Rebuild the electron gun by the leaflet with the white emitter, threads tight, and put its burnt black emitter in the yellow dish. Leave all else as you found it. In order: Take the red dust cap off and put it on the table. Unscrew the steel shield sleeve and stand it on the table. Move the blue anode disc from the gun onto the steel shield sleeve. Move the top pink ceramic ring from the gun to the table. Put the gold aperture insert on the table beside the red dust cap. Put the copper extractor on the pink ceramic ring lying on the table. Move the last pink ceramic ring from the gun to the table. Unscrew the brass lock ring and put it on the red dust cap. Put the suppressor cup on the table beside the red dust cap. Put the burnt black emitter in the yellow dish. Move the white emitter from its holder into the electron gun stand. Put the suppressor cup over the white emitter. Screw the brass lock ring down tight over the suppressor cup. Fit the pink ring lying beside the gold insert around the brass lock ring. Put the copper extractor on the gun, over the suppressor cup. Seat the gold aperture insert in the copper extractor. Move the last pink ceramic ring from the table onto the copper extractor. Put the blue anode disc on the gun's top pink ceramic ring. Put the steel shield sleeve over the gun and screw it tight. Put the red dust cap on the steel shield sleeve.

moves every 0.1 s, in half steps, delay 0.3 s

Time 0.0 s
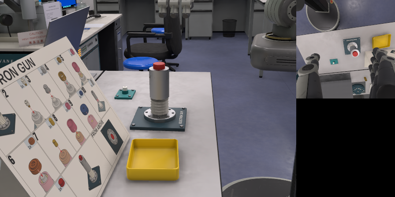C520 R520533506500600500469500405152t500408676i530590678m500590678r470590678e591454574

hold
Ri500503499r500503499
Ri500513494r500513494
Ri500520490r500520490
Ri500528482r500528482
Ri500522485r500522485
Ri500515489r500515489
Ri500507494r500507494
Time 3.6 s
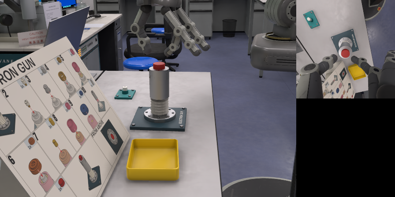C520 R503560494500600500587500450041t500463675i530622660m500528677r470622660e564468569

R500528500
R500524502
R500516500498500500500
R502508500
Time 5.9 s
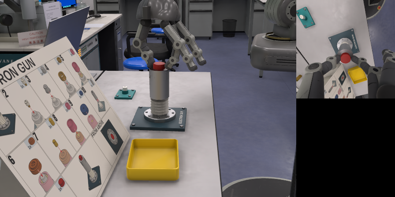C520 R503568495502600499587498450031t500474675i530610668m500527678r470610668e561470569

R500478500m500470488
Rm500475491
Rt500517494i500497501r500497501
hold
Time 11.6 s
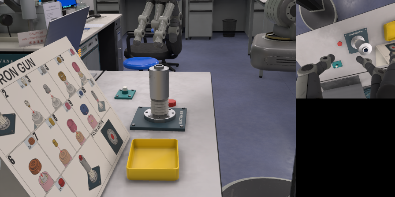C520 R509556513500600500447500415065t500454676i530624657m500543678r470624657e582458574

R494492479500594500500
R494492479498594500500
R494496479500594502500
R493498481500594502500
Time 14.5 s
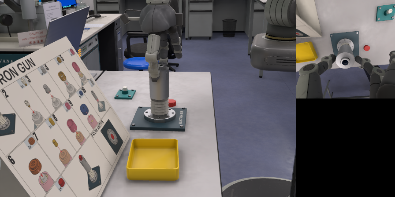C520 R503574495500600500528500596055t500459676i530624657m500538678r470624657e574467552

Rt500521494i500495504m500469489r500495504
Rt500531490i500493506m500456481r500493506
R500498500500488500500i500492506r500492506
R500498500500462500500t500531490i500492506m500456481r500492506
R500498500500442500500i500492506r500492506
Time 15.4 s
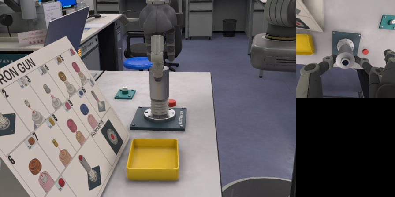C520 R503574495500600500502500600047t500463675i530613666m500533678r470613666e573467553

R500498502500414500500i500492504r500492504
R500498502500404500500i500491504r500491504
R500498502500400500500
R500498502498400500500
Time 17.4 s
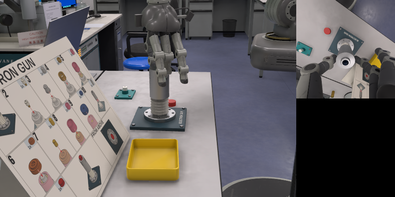C520 R503574494500600500543500410047t500463675i530595676m500533678r470595676e558472570

R500498500500400500500
R500500500500400500500e467528527
R500498500500416500500e459536535
R500498500500456500500
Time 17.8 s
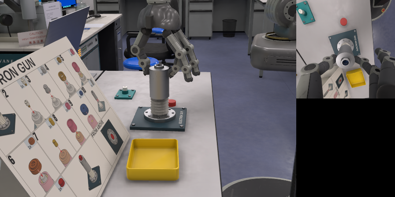C520 R503574495500600500594500466047t500463675i530595676m500534678r470595676e554475574

hold
hold
Rt500525492m500461485
Rt500511498m500483496
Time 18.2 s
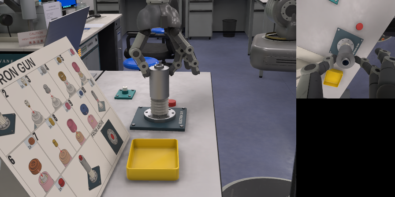C520 R503574495500600500597500524047t500464675i530595676m500534678r470595676e548481579

Rt500499500m500500501
R502498500500506500500t500498500m500502500
R502500500500542500500t500497500m500502500e524476478
R500500500500580500500t500497499m500503499e538466466
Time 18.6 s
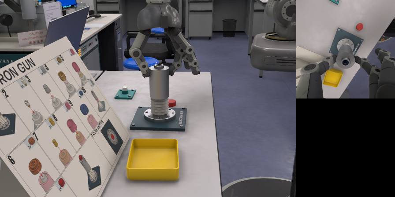C520 R503574495500600500597500524048t500463676i530595676m500534678r470595676e548481579

R500498498500596502500t500494500i500512494m500506500r500512494
R500500500500598500500t500494500i500520489r500520489
R498500502500598500500t500497500m500504500
R500498500500600500500i500515490r500515490
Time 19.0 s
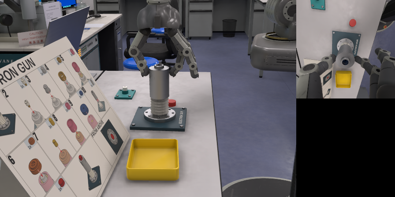C520 R503574494500600500599500483055t500459675i530595675m500538678r470595675e552477575

R500498500500602500500i500512491r500512491
R500500502500602500500i500509493r500509493
R500500500500602500500
R500498500500600500500i500502498r500502498
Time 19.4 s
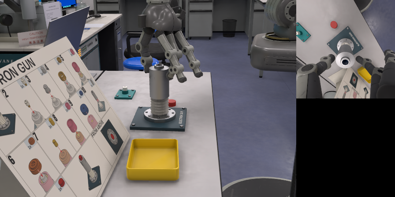C520 R503574494500600500558500419063t500455675i530617663m500542678r470617663e556474571

R500500502500600500500
R500500502500602500500i500501499r500501499
R500500500500602500500
R500500500500600500500
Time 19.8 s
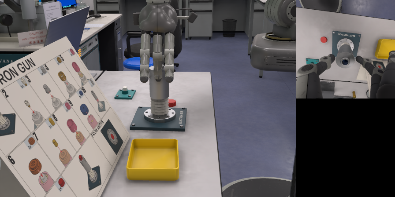C520 R503574494500600500483500401064t500455675i530623658m500542678r470624658e560471568

R500500502500602500500
R500498502500602502500
R500498500500600502500
R500500500500600500500e508496489
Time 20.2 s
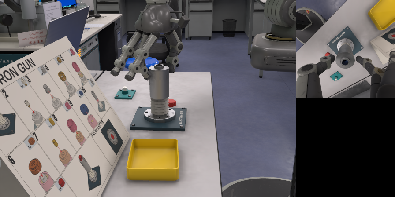C520 R503574494500600500418500443064t500455675i530625657m500542678r470625657e564470564

R500500502500602500500
R500500502500602500500
R502500500500600500500
R502500500500600500500
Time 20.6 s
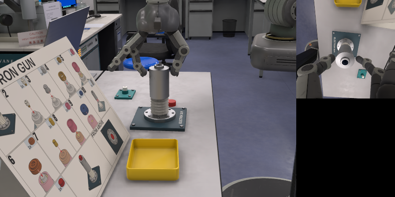C520 R502574495500600500402500518064t500455675i530625657m500542678r470625657e567469560

R502500500500602500500
R502498500500602500500
R502498500500602500500
R500500500500602502500
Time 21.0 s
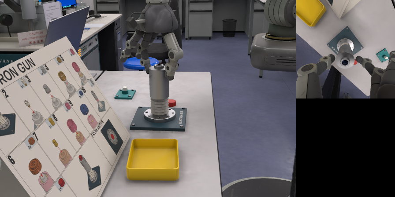C520 R503574495500600500444500583064t500455675i530625657m500542678r470625657e570468557

R500500500500580502500
R500500500500540500500
hold
hold
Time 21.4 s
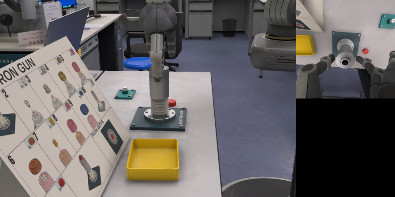C520 R503574495500600500518500598064t500455675i530625657m500542678r470625657e573467553

hold
Rt500505500m500495500
hold
Rm500495500
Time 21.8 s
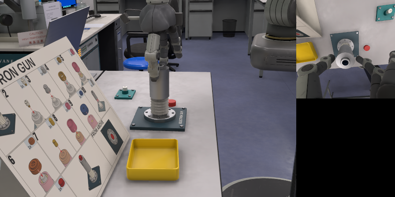C520 R503574495500600500528500596064t500455675i530625657m500542678r470625657e574467552

Rt500504500m500495500
Rt500504500m500495500
Rt500504500m500495500
Rt500502500m500496499
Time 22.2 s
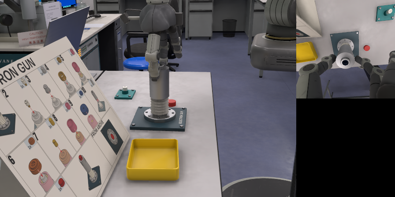C520 R503574495500600500528500596055t500460676i530625657m500538678r470625657e574467552

Rt500509498i500495504m500485496r500495504
Rt500516496i500493506m500474492r500493506
Rt500519495i500493506m500470490r500493506
R500498500500480500500t500520495i500492506m500470490r500492506
R500498500500438500500i500492506r500492506
R500498500500408500500i500492506r500492506
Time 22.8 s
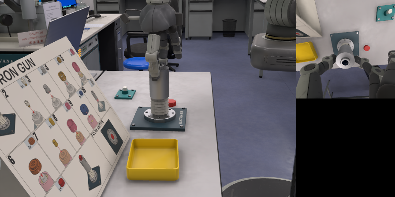C520 R503574495500600500528500596049t500462675i530621660m500534678r470621660e574467552

R500498502500400500500i500492505r500492505
R500498502500398500500i500492505r500492505
R500498502500398500500i500492505r500492505
R500498502500398500500i500492505r500492505
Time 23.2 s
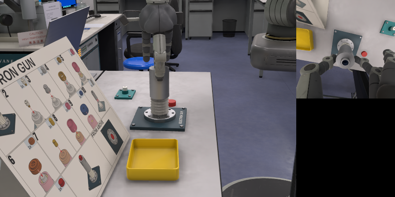C520 R503574495500600500486500599048t500463675i530612667m500534678r470612667e572467554

R500498502500398500500
R500498502500398500500
R500498502500398500500e482506521
R500498502500398500500
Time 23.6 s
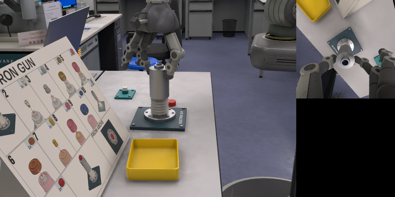C520 R503574495500600500420500560048t500463675i530603673m500534678r470603673e569468557

R500498502500400500500
R500498502500400500500
R498498502500398500500
R498498500500398500500
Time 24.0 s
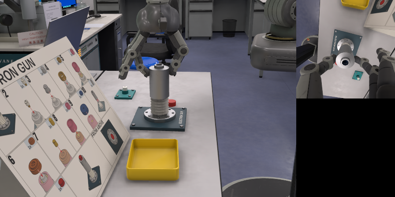C520 R503574494500600500401500485048t500463675i530599675m500534678r470599675e566469562

R500498500500398500500
R500498502500398500500
R498498500500398500500
R498498500500398500500
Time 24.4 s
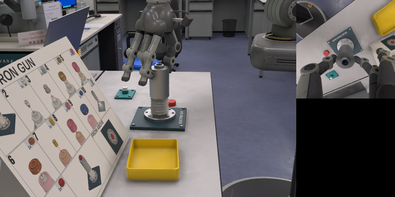C520 R503574494500600500441500419048t500463675i530599675m500534678r470599675e563470565

R498498500500398500500
R500498500500398500500e480512521
R500498500500398500500
R498498500500398500500
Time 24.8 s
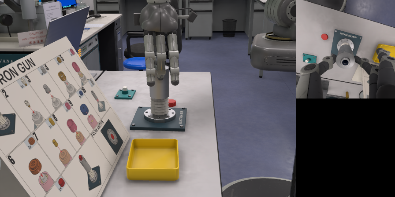C520 R503574494500600500517500401048t500463675i530599675m500534678r470599675e559472569

R500498500500402500500
R500498500500402500500
R500498500500402500500
R500500500500406500500e467528529
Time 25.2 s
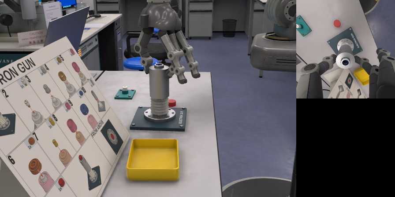C520 R503574495500600500582500443048t500463675i530599675m500534678r470599675e555474573

R500498500500436500500e466530531
hold
R500498500500498500500
hold
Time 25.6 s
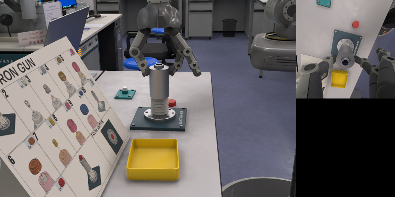C520 R503574495500600500599500514048t500463675i530599675m500534678r470599675e551478577

Rt500517496m500474492
Rt500507499m500489498
Rt500499500m500501500
Rt500498500m500502500
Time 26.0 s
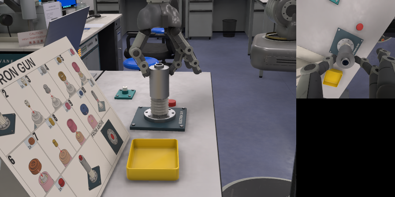C520 R503574495500600500597500524048t500463675i530599675m500534678r470599675e549480579

R500500500500502500500t500497500m500502500
R502500500500534500500t500496500m500503500e517484485
R502500500500574500500t500494500i500511494m500506500r500511494
R500498498500594500500t500496500i500515491r500515491
R500500500500598500500i500513491m500503500r500513491
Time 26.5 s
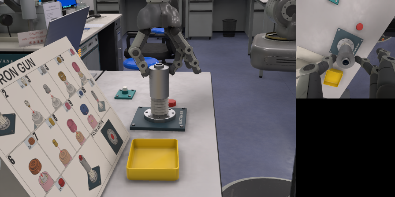C520 R503574495500600500598500520054t500460676i530599675m500537678r470599675e549480579

R500500500500598500500i500514489r500514489
R500500498500598500500i500511491r500511491
R500500500500600500500i500512490r500512490
R498500502500602500500
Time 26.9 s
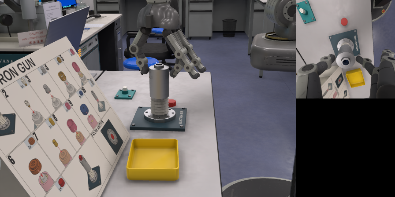C520 R503574495500600500587500451062t500456676i530612668m500542678r470612668e553476575

R500498500500602500500
R500498500500602500500i500505496r500505496
R500500500500602500500
R500500500500600500500
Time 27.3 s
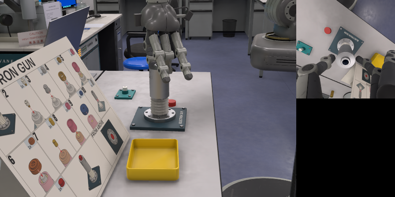C520 R503574494500600500526500404062t500456676i530621661m500542678r470621661e557473571

R500500502500600500500r500501499
R500498502500602500500
R500498502500602500500
R500500500500600502500e512494490
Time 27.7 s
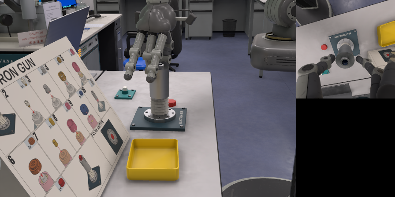C520 R503574494500600500450500413062t500456676i530625657m500542678r470625657e561471567

R500500500500600502500
R502500502500602500500
R502500500500602500500
R500500500500602500500
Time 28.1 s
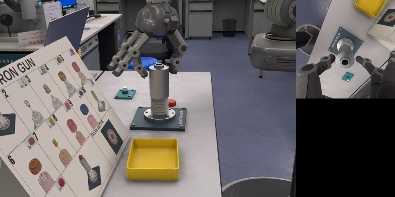C520 R502574494500600500403500475062t500456676i530625657m500542678r470625657e564470564

R500498502500602500500
R500498502500602500500
R502500500500600500500
R502500500500600502500
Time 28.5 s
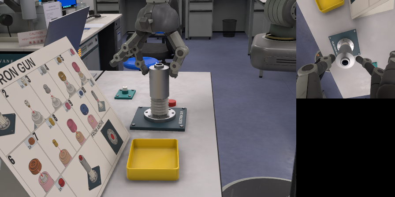C520 R503574495500600500414500552062t500456676i530625657m500542678r470625657e567468560

R502500500500602502500
R502500500500602500500
R500500500500588500500
R500500500500548500500
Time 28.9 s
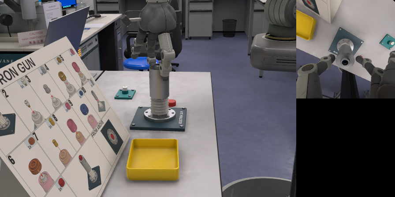C520 R503574495500600500477500597062t500456676i530625657m500542678r470625657e571467556

R500498500500514500500
hold
hold
Rt500505500m500495500
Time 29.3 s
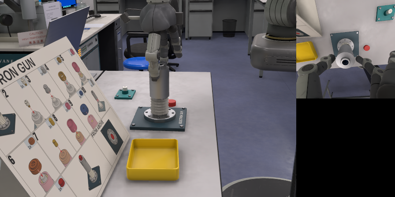C520 R503574495500600500528500596062t500456676i530625657m500542678r470625657e573467553

hold
Rm500495500
Rt500505500m500494500
Rt500505500m500494500
Rt500501500m500498499
